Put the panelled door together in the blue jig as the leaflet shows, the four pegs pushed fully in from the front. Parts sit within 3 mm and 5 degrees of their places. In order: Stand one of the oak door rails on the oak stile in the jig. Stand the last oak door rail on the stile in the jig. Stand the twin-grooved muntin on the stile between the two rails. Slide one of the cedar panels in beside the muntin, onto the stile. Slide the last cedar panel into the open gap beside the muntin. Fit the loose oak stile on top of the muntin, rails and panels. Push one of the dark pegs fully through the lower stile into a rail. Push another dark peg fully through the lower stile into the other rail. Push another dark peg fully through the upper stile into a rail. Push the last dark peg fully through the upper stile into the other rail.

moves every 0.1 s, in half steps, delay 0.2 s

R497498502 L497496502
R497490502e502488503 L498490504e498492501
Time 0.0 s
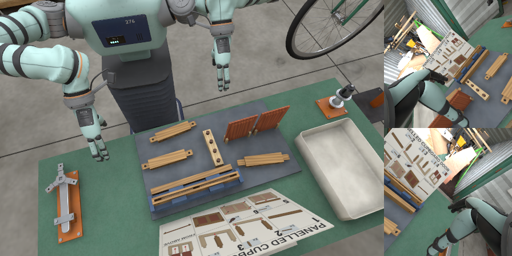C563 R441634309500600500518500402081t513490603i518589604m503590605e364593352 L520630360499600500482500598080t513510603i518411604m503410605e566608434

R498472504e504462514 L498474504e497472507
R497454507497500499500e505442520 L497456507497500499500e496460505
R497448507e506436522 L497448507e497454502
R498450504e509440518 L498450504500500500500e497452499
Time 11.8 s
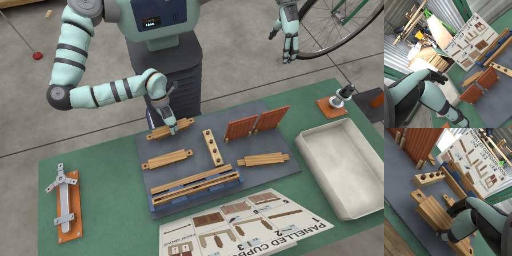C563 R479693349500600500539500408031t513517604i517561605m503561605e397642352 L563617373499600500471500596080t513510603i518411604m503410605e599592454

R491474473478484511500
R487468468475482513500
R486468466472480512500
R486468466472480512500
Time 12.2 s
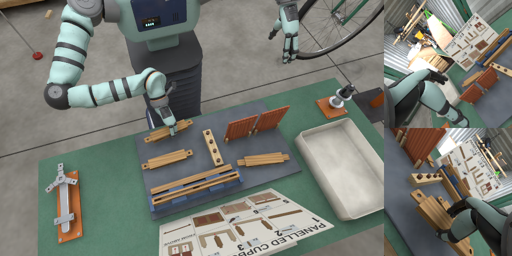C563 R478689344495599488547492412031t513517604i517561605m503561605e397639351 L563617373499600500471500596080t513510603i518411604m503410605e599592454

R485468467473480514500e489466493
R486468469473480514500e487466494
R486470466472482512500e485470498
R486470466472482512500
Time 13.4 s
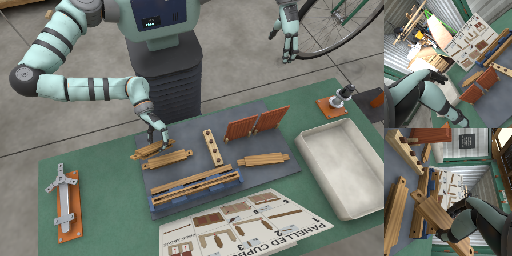C563 R469669319487568428585470457031t513517604i517561605m503561605e385620351 L563617373499600500471500596080t513510603i518411604m503410605e599592454

R484472465472480512500
R489474462472480512500e487474506
R492478460473480514500
R497484457473480514500
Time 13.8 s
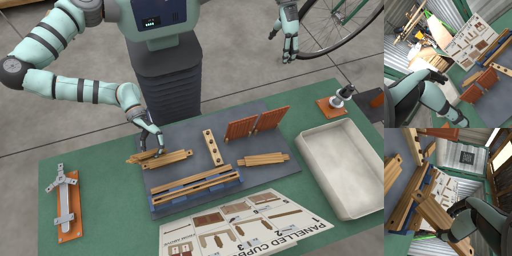C563 R466663310493550414593472477031t513517604i517561605m503561605e380615352 L563617373499600500471500596080t513510603i518411604m503410605e599592454

R502488454474482511500
R505492455472482512500
R505492455472480512500
R505492455472480512500e513502494
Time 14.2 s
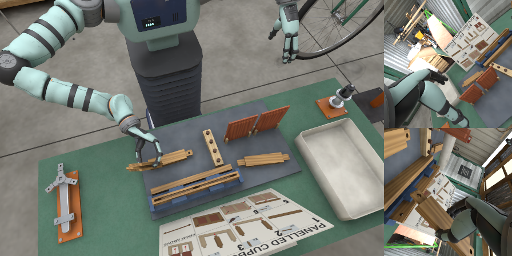C563 R466659300503532405598480496031t513517604i517561605m503561605e379612353 L563617373499600500471500596080t513510603i518411604m503410605e599592454

R507494454473480514500
R506494456475480513500
R506496459477482512500
R504502467480486510500
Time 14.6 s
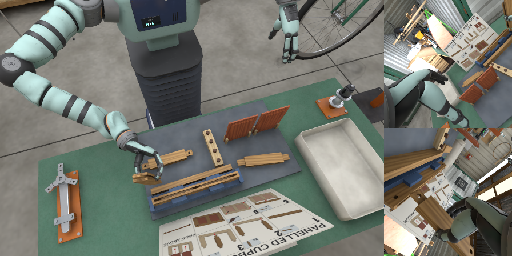C563 R468658290514514402599489512031t513517604i517561605m503561605e381612352 L563617373499600500471500596080t513510603i518411604m503410605e599592454

R501508478487490506500
R501508490494496501500
R499506498
R499502503498500501500
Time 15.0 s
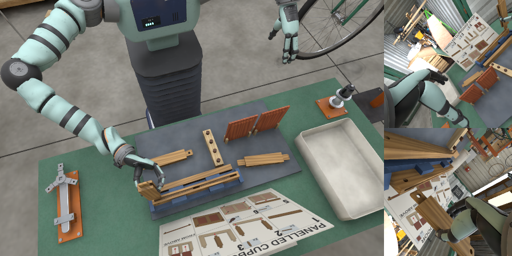C563 R470659281526499403597501526031t513517604i517561605m503561605e384616351 L563617373499600500471500596080t513510603i518411604m503410605e599592454

hold
hold
hold
R502500503
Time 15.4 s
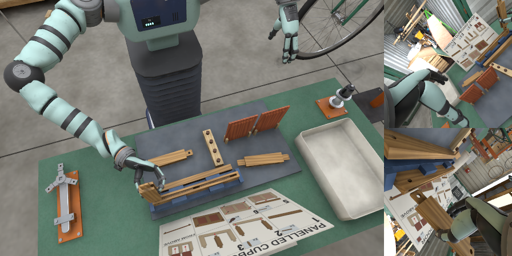C563 R470660281526498403597502526031t513517604i517561605m503561605e385617350 L563617373499600500471500596080t513510603i518411604m503410605e599592454

R503502505
R502500503
hold
hold
hold
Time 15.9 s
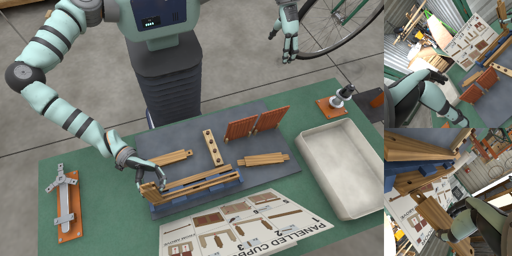C563 R471661281526498403597502526031t513517604i517561605m503561605e385618350 L563617373499600500471500596080t513510603i518411604m503410605e599592454

R499498503
R499502503
R498506501
R498506501
R499506503
R499508503
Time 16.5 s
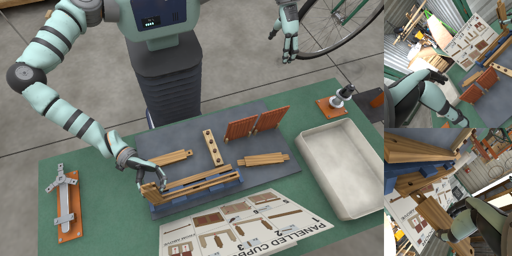C563 R471662281526498403597502526031t513517604i517561605m503561605e386619350 L563617373499600500471500596080t513510603i518411604m503410605e599592454

R498508501
R498506501502500499500
R499506503
R499508503
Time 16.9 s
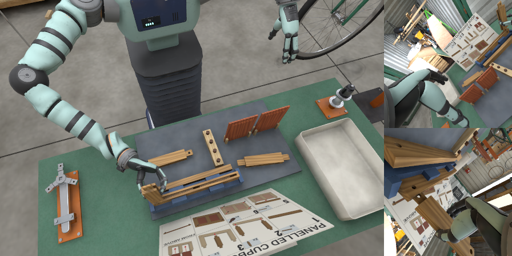C563 R471664281526498403597502526031t513517604i517561605m503561605e386620350 L563617373499600500471500596080t513510603i518411604m503410605e599592454

R498508501
R498506501
R499506503
R499506503
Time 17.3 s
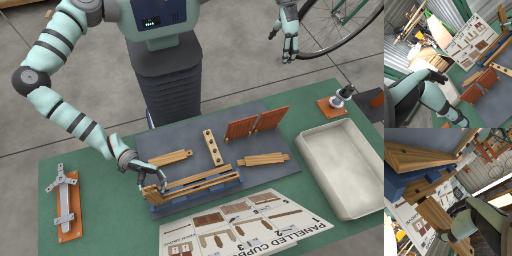C563 R471667281526499404596501526031t513517604i517561605m503561605e387622350 L563617373499600500471500596080t513510603i518411604m503410605e599592454

R498504501
hold
hold
hold
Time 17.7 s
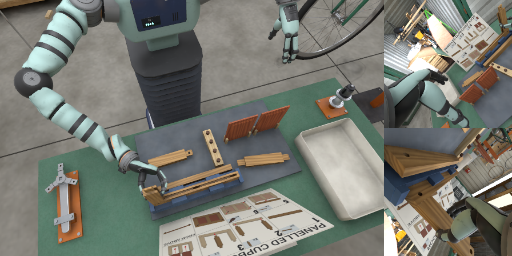C563 R471669280526499403597501526031t513517604i517561605m503561605e387623350 L563617373499600500471500596080t513510603i518411604m503410605e599592454

Rt500515497i501491498m500496499
Rt500505500i500497500m500498500
Rt500499500i500501500m500501500
Rt500499500
Rt500499500i500502500m500502500
Rt500498500i500502500m500502500
Rt501495500i500506500m500506500
Rt501495500i500506500m500506500
